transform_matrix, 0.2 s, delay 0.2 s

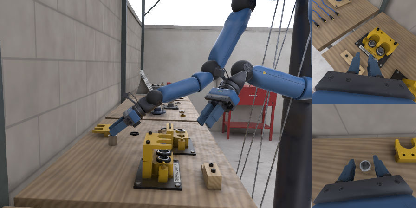R 714 -145 63, 79 -7 -62, -9 -100 1, 54. L 474 220 172, 68 21 -71, 29 -96 -1, 25. Base. Camera 862 969 348, -28 -95 -15, -96 28 3
right matrix: 0.613 -0.086 0.785 0.714 -0.049 -0.996 -0.072 -0.145 0.788 0.006 -0.615 0.063; gripper: 0.054
left matrix: 0.677 0.293 0.675 0.474 0.204 -0.956 0.211 0.220 0.707 -0.005 -0.707 0.172; gripper: 0.025
base: 0.000 0.000 0.000

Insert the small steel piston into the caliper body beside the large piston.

right matrix: 0.614 -0.086 0.785 0.713 -0.050 -0.996 -0.071 -0.144 0.788 0.005 -0.616 0.052; gripper: 0.026
